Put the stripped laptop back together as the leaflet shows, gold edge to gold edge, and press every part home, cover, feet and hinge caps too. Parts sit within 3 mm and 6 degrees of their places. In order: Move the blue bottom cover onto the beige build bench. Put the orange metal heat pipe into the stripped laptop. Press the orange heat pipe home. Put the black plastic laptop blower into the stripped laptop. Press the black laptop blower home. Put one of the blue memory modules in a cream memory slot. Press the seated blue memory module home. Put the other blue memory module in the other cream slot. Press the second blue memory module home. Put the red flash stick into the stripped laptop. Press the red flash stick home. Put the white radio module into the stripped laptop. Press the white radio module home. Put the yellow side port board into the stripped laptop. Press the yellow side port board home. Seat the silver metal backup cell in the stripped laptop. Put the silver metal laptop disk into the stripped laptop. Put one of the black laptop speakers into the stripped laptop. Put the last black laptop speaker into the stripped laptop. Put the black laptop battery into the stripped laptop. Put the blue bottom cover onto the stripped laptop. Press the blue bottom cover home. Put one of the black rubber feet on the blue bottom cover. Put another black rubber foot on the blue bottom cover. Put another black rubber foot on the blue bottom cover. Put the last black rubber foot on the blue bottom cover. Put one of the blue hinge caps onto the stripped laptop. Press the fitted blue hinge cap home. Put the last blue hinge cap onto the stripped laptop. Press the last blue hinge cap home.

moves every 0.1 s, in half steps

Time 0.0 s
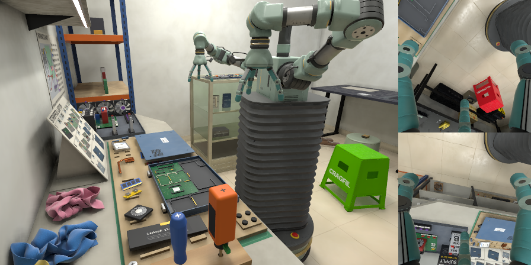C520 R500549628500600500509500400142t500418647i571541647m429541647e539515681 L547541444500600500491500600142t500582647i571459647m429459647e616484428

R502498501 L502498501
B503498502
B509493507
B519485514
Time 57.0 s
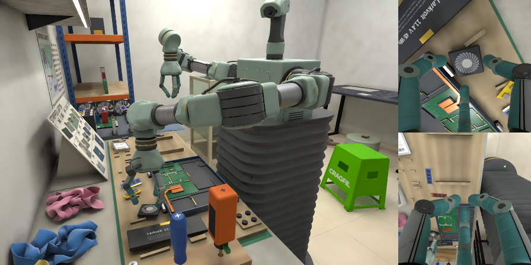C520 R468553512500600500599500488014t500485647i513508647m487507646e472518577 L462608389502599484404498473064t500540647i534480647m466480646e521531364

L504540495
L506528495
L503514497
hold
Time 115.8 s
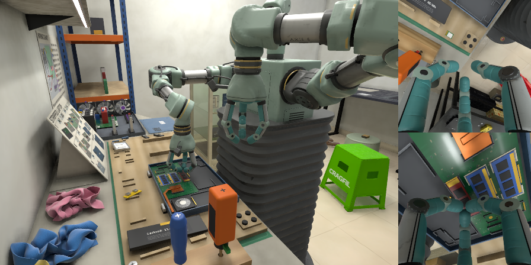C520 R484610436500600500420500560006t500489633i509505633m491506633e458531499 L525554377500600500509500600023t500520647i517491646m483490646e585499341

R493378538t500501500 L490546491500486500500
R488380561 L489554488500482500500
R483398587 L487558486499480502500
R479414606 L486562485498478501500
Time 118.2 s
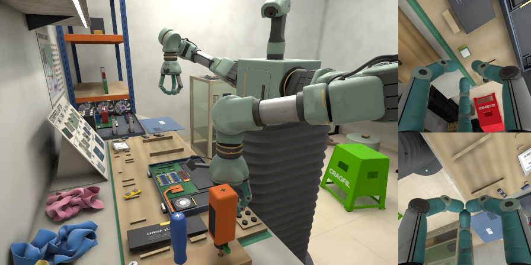C520 R468553511500600500420500560005t500490633i509505633m491506633e479503580 L515598366499600500463500593026t500521647i518490647m482490646e577520336

L499556498501502498500
L499570496
L499568496
L501556498500502500500
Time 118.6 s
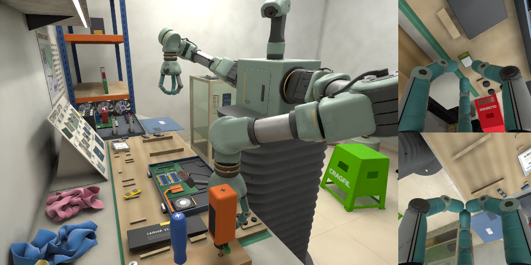C520 R468553511500600500420500560005t500490633i509505633m491506633e479503580 L515609365501600500464500593026t500521647i518490647m482490646e574525336

L502540501
L502530501
hold
L502508501
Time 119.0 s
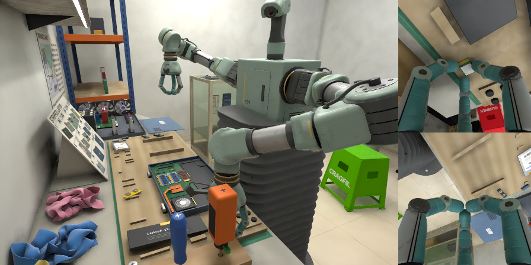C520 R468553511500600500420500560005t500490633i509505633m491506633e479503580 L515615365501600500464500593026t500521647i518490646m482490646e572528336

hold
hold
Lt500497500i498501500m502501500
L502502501t500495500i496502500m503502500
hold
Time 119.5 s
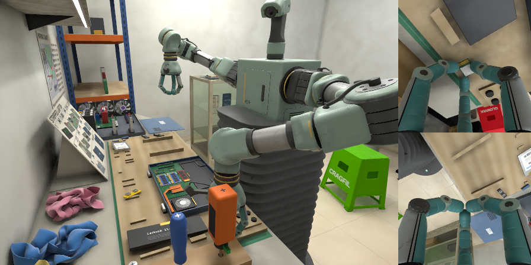C520 R468553512500600500420500560005t500490633i509505633m491506633e479503580 L514615365500600500464500593021t500518647i516490646m484491646e572528336

L504504501t500495500i496503500m503502500
Lt500501500i496503500m504502500
Li500501500
Lt500496498i496503498m504502498
Lt500492497i492505496m508504496
Lt500491497i491505496m508504496
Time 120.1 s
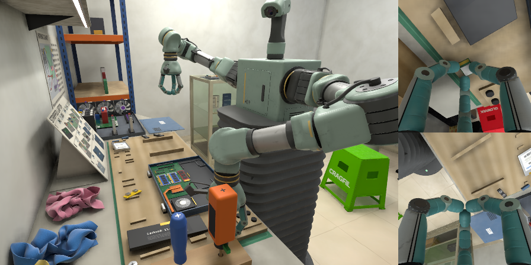C520 R468553511500600500420500560005t500490633i509505633m491506633e479503580 L515615365500600500464500593018t500516646i515491647m484491647e572528336

L504504501500500500500
hold
Lt500495498
hold
L504486501
L501462502
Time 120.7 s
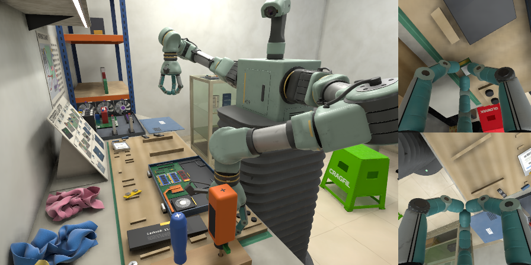C520 R468553511500600500420500560005t500490633i509505633m491506633e479503580 L515614365500600500464500593011t500512645i512493645m488493645e573528336

L491438518
L476426539
L455442568t500498500i498502499m502501499
L448466577t500501503i502499504m498499504
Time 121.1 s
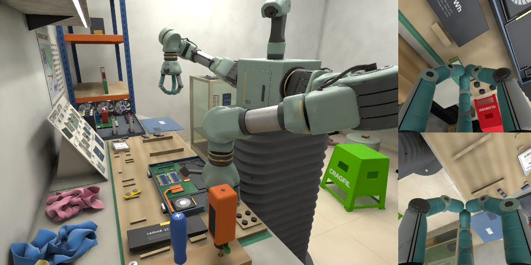C520 R468553511500600500420500560005t500490633i509505633m491506633e479503580 L511604370500600500464500593002t500509644i507496643m492495643e569523337

L463488556t500501503
Lt500499502i500500503m500500503
Lt500496500i496502500m504502500
Lt500495500i495503500m505503500
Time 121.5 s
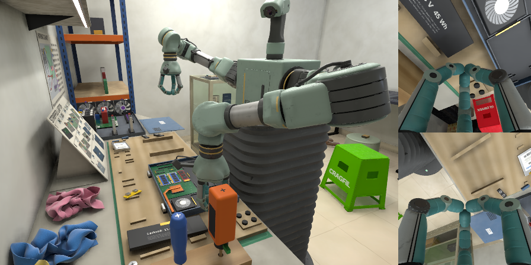C520 R467553512501600500420500560005t500490633i509505633m491506633e479503580 L506603377500600500464500593002t500508647i508495647m491495647e561522339

L504492499t500506500i504498500m496498500
L502472501t500515499i512493499m488493499
L500452500t500517499i515491499m486492499
L502440501
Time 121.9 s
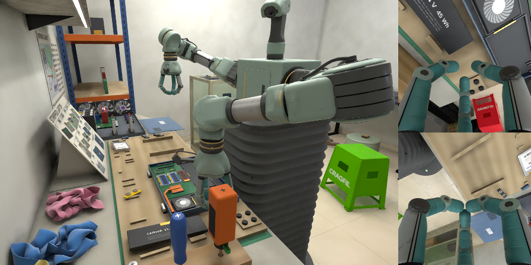C520 R468553511500600500420500560005t500490633i509505633m491506633e479503580 L506598377500600500464500593028t500523646i518489647m482489646e562520339

L502442501
L504460501
Li501500500
hold
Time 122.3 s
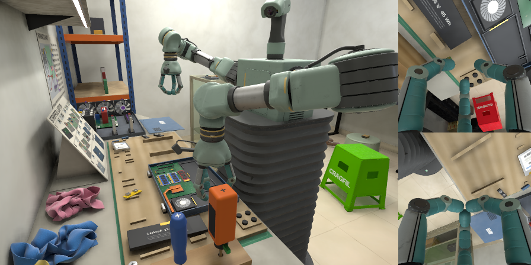C520 R468553511500600500420500560005t500490633i509505633m491506633e479503580 L506592377500600500464500593035t500526646i523487647m478487646e564517339

hold
Lt500501500i501500500m499499500
Lt500510504i508495503m491495503
Lt500527506i524486505m475486505
Lt500545502i538477502m461478502
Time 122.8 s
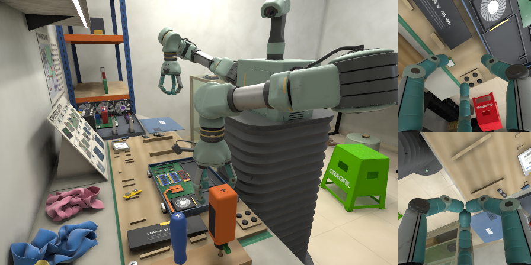C520 R468553511500600500420500560005t500490633i509505633m491506633e479503580 L506592377500600500464500593073t500545652i538478651m462478651e564517339

Lt500542497i538478497m461478497
Lt500527495i526485495
Lt500513496m488493496
hold
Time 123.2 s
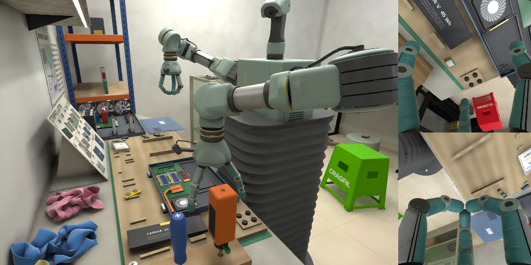C520 R468553511500600500420500560005t500490633i509505633m491506633e479503580 L506592377500600500464500593142t500581647i570459647m430460647e563517339

hold
Lt500500499
R502498501 Lt500493500i496503499m504502500
L502498499500498500500t500487500i490506499m510506500
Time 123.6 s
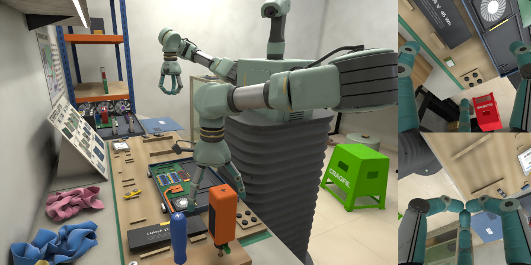C520 R468553511500600500420500560005t500490633i509505633m491506633e479503580 L506592377500600500464500593142t500580646i569460647m430460647e563517339

Lt500488500m510505500
L503500497500496500500t500491500i491505500m509505500
L506502495499494502500t500494500i490506500m509505500
L506502495499494502500t500496500i490506500m509505500
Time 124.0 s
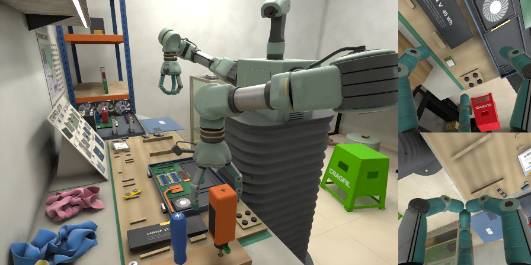C520 R468553511500600500420500560005t500490633i509505633m491506633e479503580 L507593376500600500462500592112t500565647i555469647m445468647e564517339

L506502495500494500500t500495500i490505500m509505500
L506502493500494500500t500494500i490506500m509505500
L506502493500492500500t500492500i490506500m509505500
L507504492500492500500t500492500i490506499m509506500
